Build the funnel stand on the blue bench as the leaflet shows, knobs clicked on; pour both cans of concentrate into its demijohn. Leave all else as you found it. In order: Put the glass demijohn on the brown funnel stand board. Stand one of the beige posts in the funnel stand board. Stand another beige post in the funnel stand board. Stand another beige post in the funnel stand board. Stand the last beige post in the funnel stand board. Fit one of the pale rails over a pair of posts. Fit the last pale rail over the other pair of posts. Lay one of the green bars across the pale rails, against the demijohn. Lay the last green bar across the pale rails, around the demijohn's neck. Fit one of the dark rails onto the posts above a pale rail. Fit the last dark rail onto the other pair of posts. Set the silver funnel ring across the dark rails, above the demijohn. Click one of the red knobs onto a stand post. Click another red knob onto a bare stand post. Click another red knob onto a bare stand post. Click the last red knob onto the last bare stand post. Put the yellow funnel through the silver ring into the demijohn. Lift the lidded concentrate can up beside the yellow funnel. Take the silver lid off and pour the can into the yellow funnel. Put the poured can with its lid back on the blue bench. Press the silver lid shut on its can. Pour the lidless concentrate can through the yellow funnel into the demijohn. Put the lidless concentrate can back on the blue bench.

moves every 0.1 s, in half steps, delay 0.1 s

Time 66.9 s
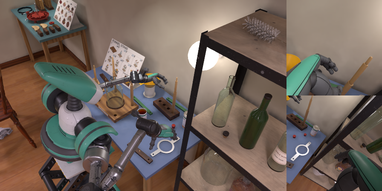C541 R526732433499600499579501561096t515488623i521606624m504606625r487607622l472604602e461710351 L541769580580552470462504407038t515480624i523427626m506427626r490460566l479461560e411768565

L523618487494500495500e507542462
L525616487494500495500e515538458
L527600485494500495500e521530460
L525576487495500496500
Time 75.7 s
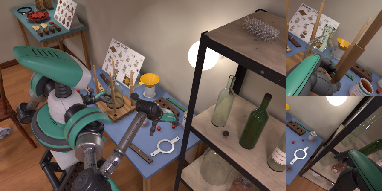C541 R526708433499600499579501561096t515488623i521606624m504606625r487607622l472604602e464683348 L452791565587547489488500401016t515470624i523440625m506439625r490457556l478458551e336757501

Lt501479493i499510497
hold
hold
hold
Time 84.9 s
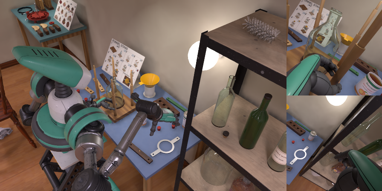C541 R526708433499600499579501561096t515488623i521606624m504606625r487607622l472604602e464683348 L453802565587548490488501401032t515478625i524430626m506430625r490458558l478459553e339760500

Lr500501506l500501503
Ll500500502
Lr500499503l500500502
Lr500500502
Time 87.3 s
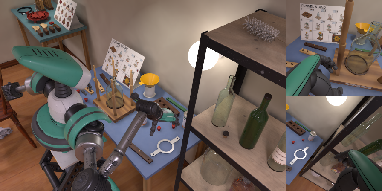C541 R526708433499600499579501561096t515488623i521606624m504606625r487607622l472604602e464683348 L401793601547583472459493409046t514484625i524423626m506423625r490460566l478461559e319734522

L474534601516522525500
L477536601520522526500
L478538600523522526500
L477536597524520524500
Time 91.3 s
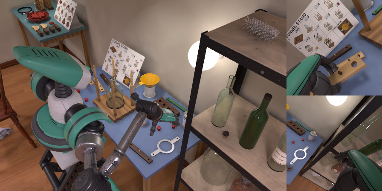C541 R526708433499600499579501561096t515488623i521606624m504606625r487607622l472604602e464683348 L393798650498600508418503443027t514473624i524431625m506431625r490458556l478458551e343733558

L550390498497526500500
L551392494499526502500
L553394488499528502500
L555396482497528500500
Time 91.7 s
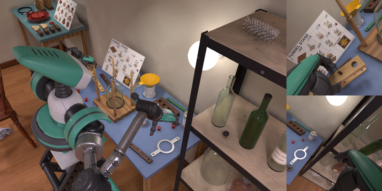C541 R526708433499600499579501561096t515488623i521606624m504606625r487607622l472604602e464683348 L405774648499600508408502462027t514473624i524431625m506431625r490458556l478458551e344725563

L557398479498528499500
L559402473498528499500
L562406467498530499500
L563410458498532499500
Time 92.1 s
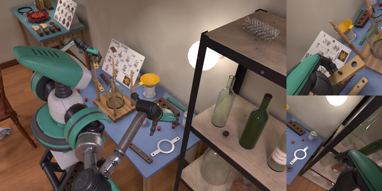C541 R526708433499600499579501561096t515488623i521606624m504606625r487607622l472604602e464683348 L417754642501600507402502482027t514473624i524431625m506431625r490458556l478458551e348720567

L564414451498532499500
L564420444498532499500
L567424438498532499500
L567430431498532499500
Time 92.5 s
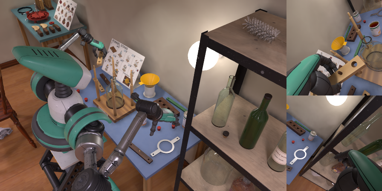C541 R526708433499600499579501561096t515488623i521606624m504606625r487607622l472604602e464683348 L430738630503600506400503504027t514473624i524431625m506431625r490458556l478458551e355719571

L566436425498534499500
L565444421500534497500
L564450415500534497500
L564456413500536497500
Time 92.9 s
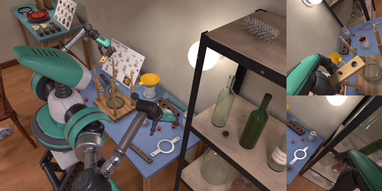C541 R526708433499600499579501561096t515488623i521606624m504606625r487607622l472604602e464683348 L442728616505600506403503525027t514473624i524431625m506431625r490458556l478458551e363719573

L563462407500536500500
L563470404500536500500e545504507
L561478403500538497500
L558488400500538497500
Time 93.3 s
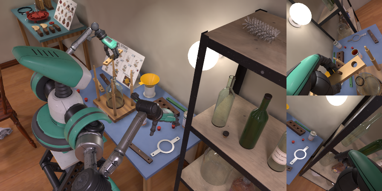C541 R526708433499600499579501561096t515488623i521606624m504606625r487607622l472604602e464683348 L455722597507600505413503549027t514473624i524431625m506431625r490458556l478458551e373721575

L555500401500538497500
L548520410500536497500
L538540428500534497500
L524552453501526498500
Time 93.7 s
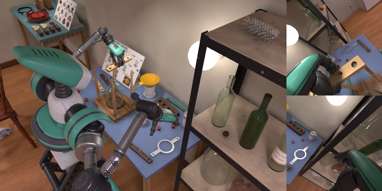C541 R526708433499600499579501561096t515488623i521606624m504606625r487607622l472604602e464683348 L465725579509600504428504570027t514473624i524431625m506431625r490458556l478458551e381725574

L511554476500514500500
L502542491498506499500
L498522499
hold
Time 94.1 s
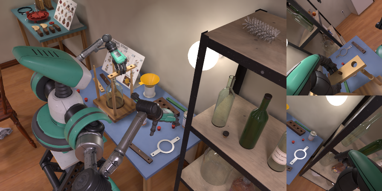C541 R526708434499600499579501561096t515488623i521606624m504606625r487607622l472604602e464683348 L466734576510599503433505575027t514473624i524431625m506431625r490458556l478458551e380729573

hold
hold
L500510500502498501500
L499524502
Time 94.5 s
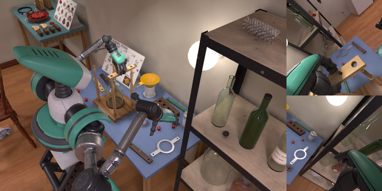C541 R526708433499600499579501561096t515488623i521606624m504606625r487607622l472604602e464683348 L466734576510599503433504574027t514473624i524431625m506431625r490458556l478458551e380729573

L498534499
L498534499
L500528500
L500522500
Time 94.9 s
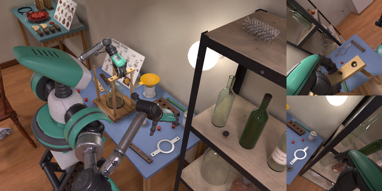C541 R526708433499600499579501561096t515488623i521606624m504606625r487607622l472604602e464683348 L466741576509600503433504574027t514473624i524431625m506431625r490458556l478458551e378731572

hold
hold
hold
hold
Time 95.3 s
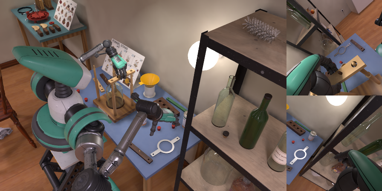C541 R526708433499600499579501561096t515488623i521606624m504606625r487607622l472604602e464683348 L466743576509599504433504574027t514473624i524431625m506431625r490458556l478458551e377732571

hold
L500502500
L500506500
L498510499500500503500
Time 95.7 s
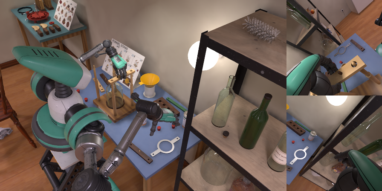C541 R526708433499600499579501561096t515488623i521606624m504606625r487607622l472604602e464683348 L466743576509599504433504574027t514473624i524431625m506431625r490458556l478458551e377732571

L498512499
L500512500500500500500
L500510500t503485496i500508498m499508497r500499500
L500508500
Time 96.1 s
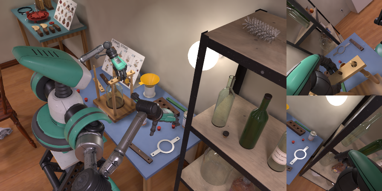C541 R526708433499600499579501561096t515488623i521606624m504606625r487607622l472604602e464683348 L466746576509600504433503574027t515474624i524431625m506431625r490457556l478458551e377732571

hold
hold
hold
L500514500
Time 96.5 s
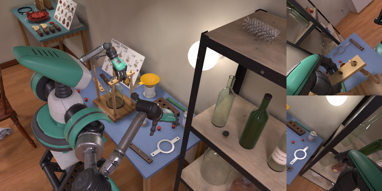C541 R526708433499600499579501561096t515488623i521606624m504606625r487607622l472604602e464683348 L466746576509600504433503574027t516474624i525432625m506432624r490457556l478458551e376733571

L500530500
L498544499
L498552499
L500556500t501484496m500506498
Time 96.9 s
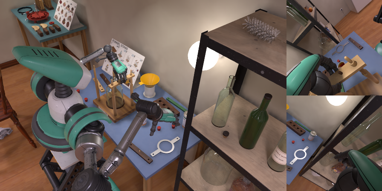C541 R526708433499600499579501561096t515488623i521606624m504606625r487607622l472604602e464683348 L466754576509600504433503574027t516474624i525432625m506432624r490457556l478458551e374735569

L500556500
L501550498
L501544498
L500532500
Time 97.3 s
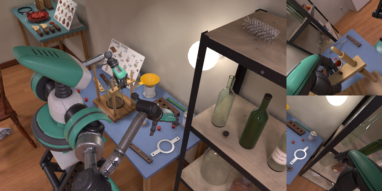C541 R526708433499600499579501561096t515488623i521606624m504606625r487607622l472604602e464683348 L466765576509600504433503574027t515474624i525432625m506431624r490457556l478458551e373738567

L498520499
L498514499
L500512500
hold
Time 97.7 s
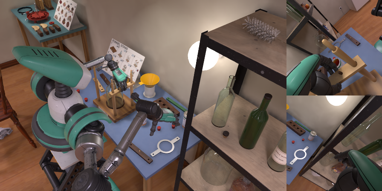C541 R526708433499600499579501561096t515488623i521606624m504606625r487607622l472604602e464683348 L466769576509600504433503574027t515474624i525432625m506431624r490457556l478458551e372739567

hold
hold
Lt500492498i499504499m500503499
Lt500499500i500501500m500501500
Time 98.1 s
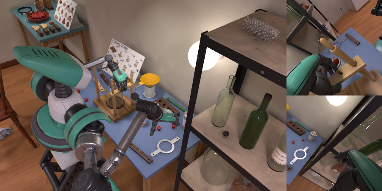C541 R526708433499600499579501561096t515488623i521606624m504606625r487607622l472604602e464683348 L466769576509600504433503574027t515474624i525431625m506431625r490457556l478458551e372739567

Lt500501500i500499500m500499500
L500498500t500501500i500498500m500498500
Lt500502500i500498500m500498500
Lt500502500i500497500m500497500
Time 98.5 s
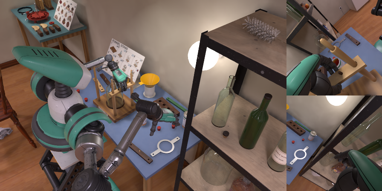C541 R526708433499600499579501561096t515488623i521606624m504606625r487607622l472604602e464683348 L466769576509600504432503574032t515476624i525429625m506429625r490457556l478458551e372739567

Lt500507500i500494500m500494500r500502503l500502503
Lr500503504l500501503
Lt500505500i499496500r500502507l500501503
Ll501502504
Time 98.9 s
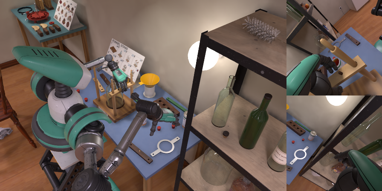C541 R526708433499600499579501561096t515488623i521606624m504606625r487607622l472604602e464683348 L466769576509600504432503574044t515482624i524423625m506423625r490460561l478459554e372739567

R501496498500504497500 L498486499r500500504
R501488496498508493500 L497464498l501501503
R505476491497516488500 L489442504500496500500r500500502
R508466486496522482500 L480428512498488499500l500500502
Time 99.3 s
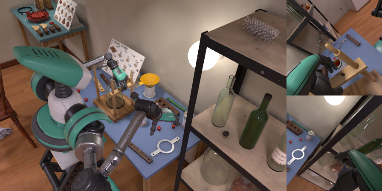C541 R527705432505600498583497555096t515488623i521606624m504606625r487607622l472604602e463682348 L465761576509600504431503572045t515483624i524423625m506423625r490460565l479461558e372738568

R512460484496528479500 L465426531498480499500
R515460484496530476500 L448436553496472499500
R521460486496530476500 L435454573496466499500e434456504
R527460485496530476500 L427470583496464499500
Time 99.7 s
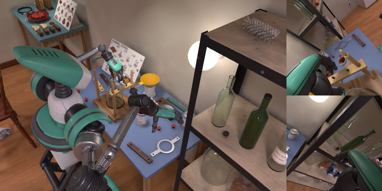C541 R531696429520598493591484537096t515488623i521606624m504606625r487607622l472604602e461678349 L454749587509600503418506557045t515483624i524423625m506423625r490460566l478461559e363731569

R534462486497530478500 L426486587497464500500l501500501
R540464485499530476500 L428502588497464500500
R550470488499530476500 L431516591497462500500
R556476493501530476500 L434528591497462500500
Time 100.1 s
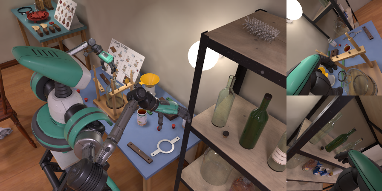C541 R540689426533593486593469517096t515488623i521606624m504606625r487607622l472604602e463671352 L440750605509600503406507534045t515483624i524423625m506423625r490460566l479461560e350723567

R564488502503530477500 L436540587499464502500
R570502512503530477500 L440550585500464503500
R569522526504530478500 L446558585500462503500
R563540542506532479500 L450564583502462501500
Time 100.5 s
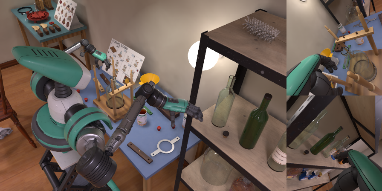C541 R554691429544588480589455496096t515488623i521606624m504606625r487607622l472604602e473664359 L428760623507600504401507508045t515483624i524423625m506423625r490460566l479461560e346724565

R547554557509530482500 L453568580502462501500
R524562570511530486500 L457570578500462503500
R495562578513526490500 L461572576500462503500
R469556582514524496500 L465574577503462502500
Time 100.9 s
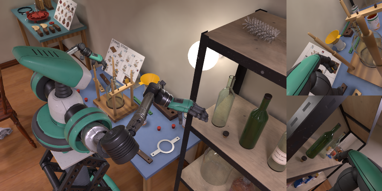C541 R558701440547585477582448477096t515488623i521606624m504606625r487607622l472604602e490655377 L420772637505600505401506485045t515483624i524423625m506423625r490460566l479461560e348728564

R453544573514520501500 L465576577503460502500
R454526553512514504500 L467576578503460502500
R465512531509508505500 L470568573503464502500
R483504512 L480550558505472504500
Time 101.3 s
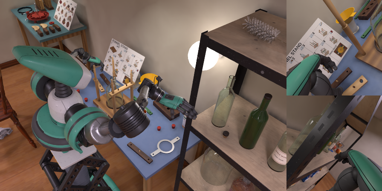C541 R549707453544587480579451464096t515488623i521606624m504606625r487607622l472604602e495649391 L412789654502600507410505457045t515483624i524423625m506423625r490460566l479461560e356733565

L489528537505482504500
L496512518
R500500497502500501500
hold
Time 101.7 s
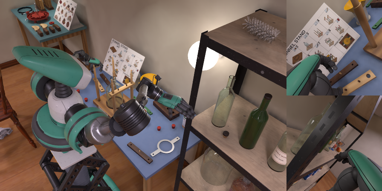C541 R549708452544588480580452463096t515488623i521606624m504606625r487607622l472604602e495648392 L410792658500600508412504452045t515483624i524423625m506423625r490460566l479461560e360734567

hold
hold
R500508500e496502505 L500508500e500510500
R503524500e487504510 L500524500e501530498
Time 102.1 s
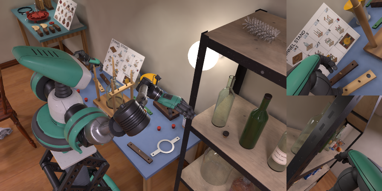C541 R549709452544588480580452463096t515488623i521606624m504606625r487607622l472604602e495648392 L410793658500600509412504452045t515483624i524423625m506423625r490460566l479461560e360734566

R502542501499500502500e482514516 L501542498e504552498
R502552501e484524518 L502554501e507562498
R502556501e490530515 L502558501e508562499
R502548501e493534509 L500548500e503554500
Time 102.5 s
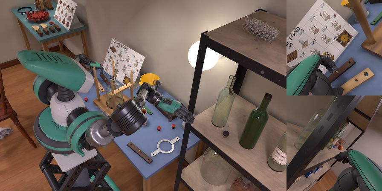C541 R550718453543588480580452464096t515488623i521606624m504606625r487607622l472604602e492653395 L410803658500600508412504452045t515483624i524423625m506423625r490460566l479461560e361746566

R500542500e495536506 L501542498e500552500
R500540497e495538503 L498538499500498500500e500550500
R500540497e495536503 L500540500e500550500
R500538500e495536503 L499538502e500550500
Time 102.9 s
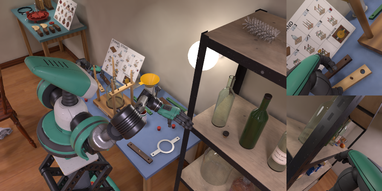C541 R550728453543588480580453464096t515488623i521606624m504606625r487607622l472604602e491660396 L410812657500600508413504451045t515483624i524423625m506423625r490460566l479461560e361756566

R498538499e493538502 L500538500e500552500
R497530498e488538499 L500528500e497552500
Re485528496 Le496540499
R498500499501500498500
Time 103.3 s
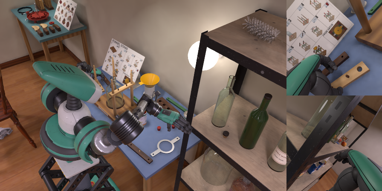C541 R549733453543588480580453464096t515488623i521606624m504606625r487607622l472604602e489667396 L411817658500600508413504451045t515483624i524423625m506423625r490460566l479461560e361766565

hold
hold
hold
hold
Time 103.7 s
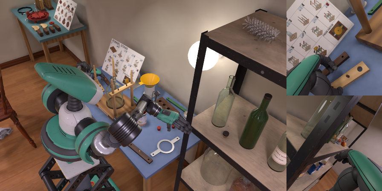C541 R549733452544588481580452463096t515488623i521606624m504606625r487607622l472604602e488667395 L410817658500600508413504451045t515483624i524423625m506423625r490460566l479461560e361766566

E504499
L500500500 E523494
E548486
E568481
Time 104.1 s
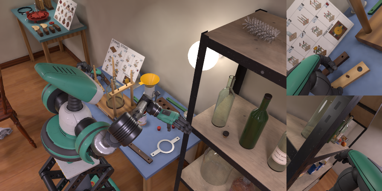C541 R549733452544588480580452463096t515488623i521606624m504606625r487607622l472604602e488667395 L411817658500600508413504451045t515483624i524423625m506423625r490460566l479461560e361766566

E567481
hold
hold
hold
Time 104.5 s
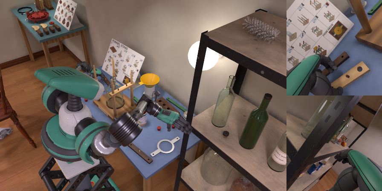C541 R549733452544588480580452463096t515488623i521606624m504606625r487607622l472604602e488667395 L411817658500600508413504451045t515483624i524423625m506423625r490460566l479461560e361766566

hold
hold
hold
hold
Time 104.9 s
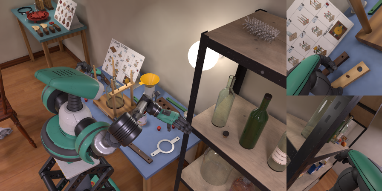C541 R549733452544588480580452463096t515488623i521606624m504606625r487607622l472604602e488667395 L411817658500600508413504451045t515483624i524423625m506423625r490460566l479461560e361766566

L500516500502500499500
L501532502
L501542502501500497500
L501540502t500497500i500502500m500502500
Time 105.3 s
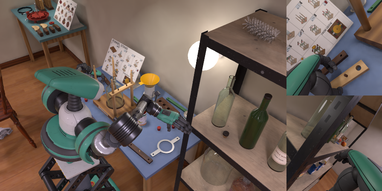C541 R549733452544588480580452463096t515488623i521606624m504606625r487607622l472604602e488667395 L411823658501600509413505451045t515483624i524423625m506423625r490460566l479461560e363768565

L501536502t500492500i500508500m500508500
L501532502t500488500i500512500m500511500
Lt500499500i500501500m500500501
L500506500t501494499i500502500m500502500r500500499l500500499
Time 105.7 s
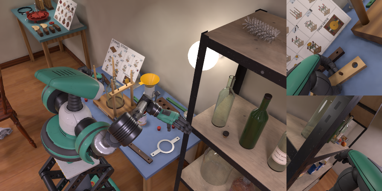C541 R549733452544588481580452463096t515488623i521606624m504606625r487607622l472604602e488667395 L411828658501600509413505451030t515476625i524431625m506431625r490460566l479461560e366769565

Lt501487497i499504499m500504498r500500497l500500497
Lt502482495i499509498m500509497l501500497
Lt501485496r500500497
Lt501485496i499509498m500508498r500500497l501499497
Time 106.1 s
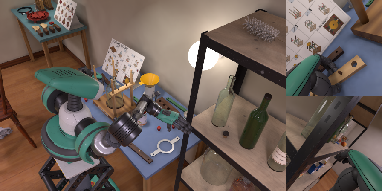C541 R549733452544588480580452463096t515488623i521606624m504606625r487607622l472604602e488667395 L411828658501600509413505451027t515473624i523431625m506431625r490460563l479461557e366769565

hold
Lr500500497l500500498
Lr500499497l500500498
L498490501
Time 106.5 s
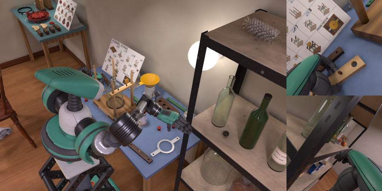C541 R549733452544588480580452463096t515488623i521606624m504606625r487607622l472604602e488667395 L411828658501600509413505451027t515473624i523431625m506431625r490460559l479460554e366769565

L500474500
L503448501502504499500r500499498l500499498
L505426497502514496500
L508408497503524493500
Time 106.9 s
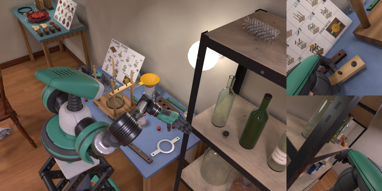C541 R549733453544588480580452463096t515488623i521606624m504606625r487607622l472604602e488667395 L411819658503599510411507455027t515473624i523431625m507431625r490459557l479459552e363767566

L513398494502530492500r499499499l500499499
L517388493502534492500
L519384492503536493500
L519384489504538495500
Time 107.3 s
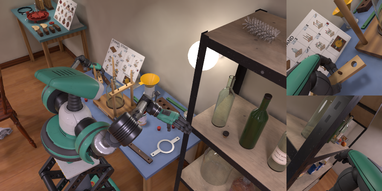C541 R549733453544588480580452463096t515488623i521606624m504606625r487607622l472604602e488667395 L415798657510599510404512476027t515473624i523431625m507431625r490458556l478458551e362761570

L521386488504538495500
L520386486504538495500
L521386485503536498500
L521386481504536499500
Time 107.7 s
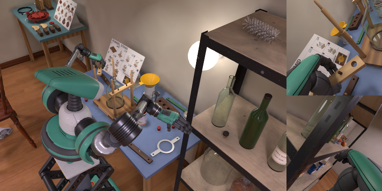C541 R549733453544588480580452463096t515488623i521606624m504606625r487607622l472604602e488667395 L419775654515598511401515502027t515473624i523431625m507431625r490458556l478458551e367751576

L521388478503538501500
L521390471503538501500
L522392465504538502500
L522396455503536505500
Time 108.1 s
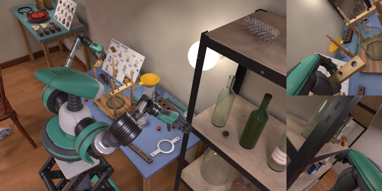C541 R549733453544588480580452463096t515488623i521606624m504606625r487607622l472604602e488667395 L424750647517598509406514532027t515473624i523431625m507431625r490458556l478458551e375740580

L524400447503536505500e530452511
L523408435502538506500e513454505
L522418424502538506500e490454502
L520432413500538507500e472458498
